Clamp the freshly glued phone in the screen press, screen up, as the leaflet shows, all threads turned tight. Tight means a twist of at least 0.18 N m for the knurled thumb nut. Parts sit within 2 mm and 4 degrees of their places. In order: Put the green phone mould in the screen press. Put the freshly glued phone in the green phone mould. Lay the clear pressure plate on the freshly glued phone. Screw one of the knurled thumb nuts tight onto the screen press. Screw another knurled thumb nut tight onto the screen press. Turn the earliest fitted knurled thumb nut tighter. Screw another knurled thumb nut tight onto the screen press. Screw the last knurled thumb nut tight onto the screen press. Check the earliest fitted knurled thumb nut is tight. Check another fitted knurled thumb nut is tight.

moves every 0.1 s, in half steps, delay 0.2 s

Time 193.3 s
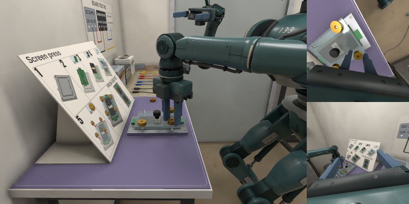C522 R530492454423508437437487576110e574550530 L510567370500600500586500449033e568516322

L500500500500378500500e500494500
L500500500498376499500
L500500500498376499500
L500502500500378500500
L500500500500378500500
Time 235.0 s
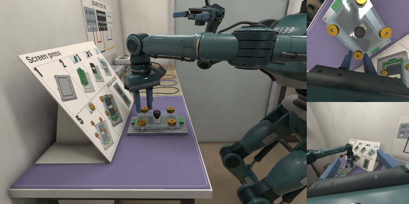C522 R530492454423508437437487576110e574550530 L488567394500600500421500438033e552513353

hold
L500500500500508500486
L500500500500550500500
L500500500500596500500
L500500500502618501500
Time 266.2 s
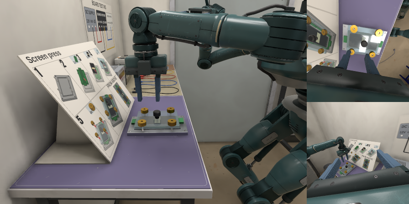C522 R530492454423508437437487576110e574550530 L492554376500600500600500506042e557509339

L482554482499440502500
L489544490499464502500
L495528496500484500500
L499514497
L500504500
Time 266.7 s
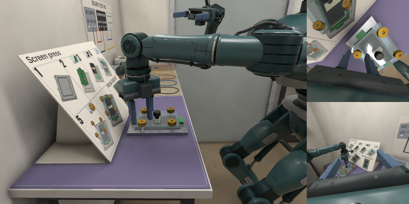C522 R530492454423508437437487576110e574550530 L487567372500600500586500552042e556515340

hold
L500500500
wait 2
L500500500500540500471
L501500498500580500500
L501500498499598502500
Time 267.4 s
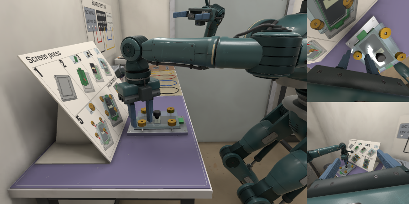C522 R530492454423508437437487576110e574550530 L487567371500600500590500543037e556515340

L500500500501598503500
L499500502502600501500
L502500501500600500500
L500500500500600500500
L500500500500594500500
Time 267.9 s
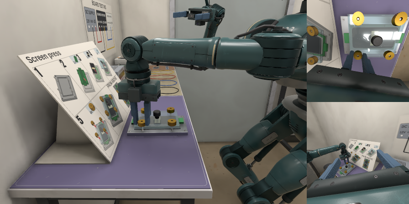C522 R530492454423508437437487576110e574550530 L487568371499600500590501456025e556516340

L502500501500562500500
hold
hold
hold
L498500499500542500500
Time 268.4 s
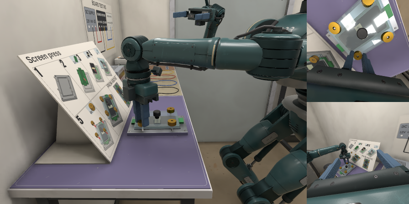C522 R530492454423508437437487576110e574550530 L487568371500600500562500421025e556516340

L498500499502586501500
L500500500502608501500
L502500501502602501500e504494497
L500500500500566500500
hold
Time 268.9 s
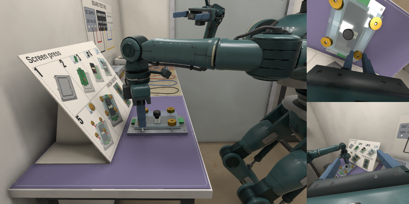C522 R530492454423508437437487576110e574550530 L487568371500600500500500400025e556515340

hold
hold
L500498500500452500510
L500498500500402500508
L500500500498380499500
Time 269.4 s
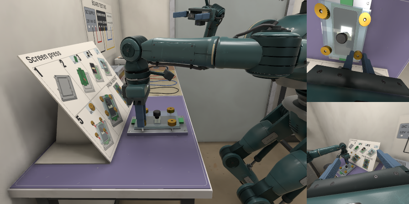C522 R530492454423508437437487576110e574550530 L487567371500600500501500400031e556515340

L500502500498378499500
L500500500498376499500
L501500498500378500500
L501500498500378500500
L500500500501376498500
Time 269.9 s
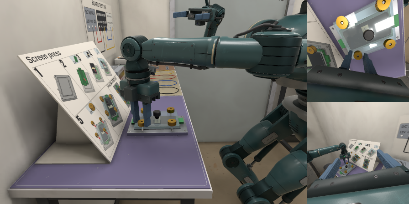C522 R530492454423508437437487576110e574550530 L487567371499600500594500467033e556515340

L500500500499376497500
L500500500498376499500
L500500500498378499500
L500500500500386500500
L500500500500428500500
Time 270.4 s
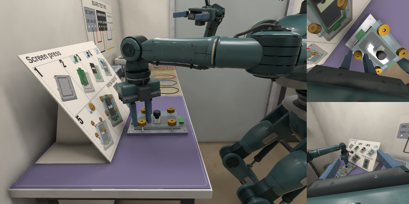C522 R530492454423508437437487576110e574550530 L487567371500600500578500562033e556515340

L500500500500472500500
hold
L500500500500500500500
L500500500500506500481
L502500501500536500500
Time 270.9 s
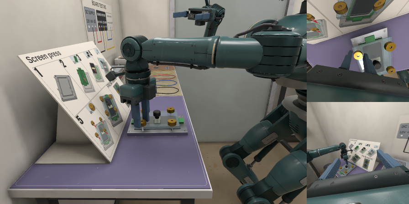C522 R530492454423508437437487576110e574550530 L487567371500600500554500584033e556515340

L502500501500568500500
L500500500500584500500
L499500502502588501500
L499500502502588501500
L500500500502584501500
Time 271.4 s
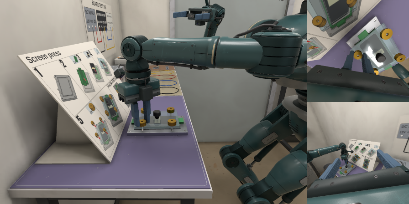C522 R530492454423508437437487576110e574550530 L487567371500600500591500542025e556515340

L500500500500554500500e503494499
L500500500500520500500
hold
hold
L500500500500500500518
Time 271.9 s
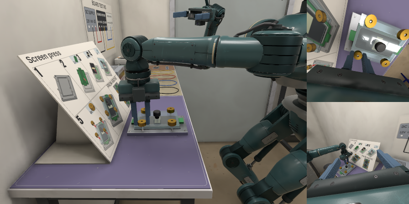C522 R530492454423508437437487576110e574550530 L487567371500600500600500504024e556515340

hold
hold
hold
hold
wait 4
L503492499
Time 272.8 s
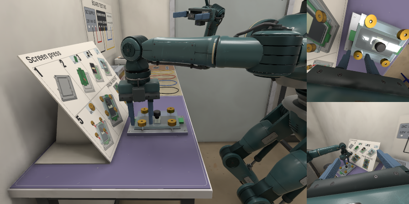C522 R530492454423508437437487576110e574550530 L487567371500600500600500504042e556515340

L505480498504494500500
L512456494517476501500
L520430490531456506500
L529406481544436514500
L536392475553420523500
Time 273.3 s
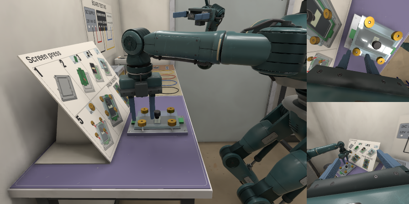C522 R530492454423508437437487576110e574550530 L490559370497599511598501521042e560512333

L537384469553410532500
L534384465550410539500
L529404467538422540500
L523428471529436538500
L513464482516460523500
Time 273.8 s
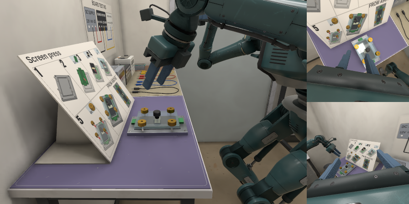C522 R530492454423508437437487576110e574550530 L499530362449579534556502583042e587512306

L506490492508480511500
L502502496
L501504498500498500500
hold
L500502500500500500500
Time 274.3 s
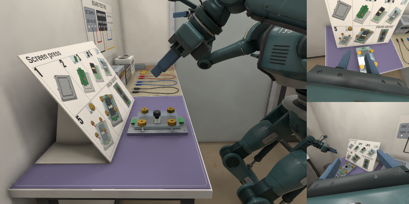C522 R530492454423508437437487576110e574550530 L501526359434570528539500592042e595513302

hold
L500500500
hold
hold
hold
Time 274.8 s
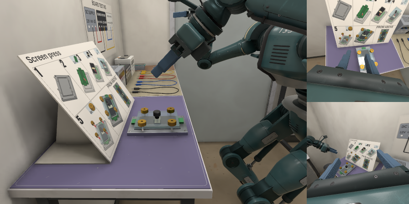C522 R530492454423508437437487576110e574550530 L501526359434570528539500592042e595513302

hold
hold
hold
hold
hold
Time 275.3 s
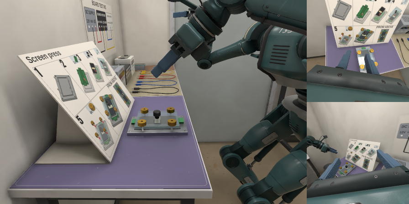C522 R530492454423508437437487576110e574550530 L501526359434570528539500592042e595513302

done
